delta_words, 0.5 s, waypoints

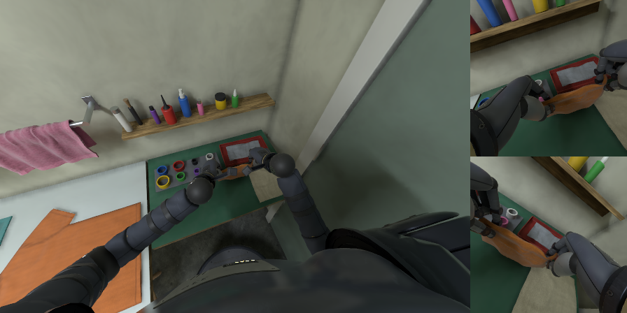R 74 566 369, -11 99 10, -28 -13 95, 0, tips 8 46 122, 19 53 124, 7 45 62, -10 43 56, -22 42 50. L -53 567 331, 35 91 24, 35 12 -93, 0, tips 15 -41 124, 16 -54 125, 7 -45 63, -10 -43 55, -22 -42 51. Base. Camera 652, 0 81 59, 100 0 0

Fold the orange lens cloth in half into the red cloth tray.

R right 1t509517492i502481490m500500501r500500500l501500500 L right 0 tipaway 0t503478490i504523489m500500500r500500501l500500500 B500500500
